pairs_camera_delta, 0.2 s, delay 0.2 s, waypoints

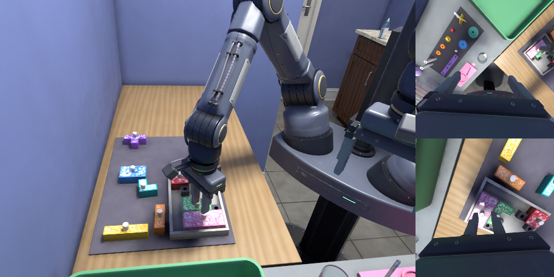R -19 165 716, -7 83 56, -65 -46 61, 28. L 269 74 451, -7 83 56, -71 -43 55, 110. Base. Camera 627, 7 -83 -56

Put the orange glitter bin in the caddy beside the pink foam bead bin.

R: position x=-71 y=-1 z=+11 rotation rx=+0.1 ry=+0.6 rz=+0.3 | L: position x=-1 y=-1 z=+0 | base forward=+0 left=+0 turn_left=+0.1
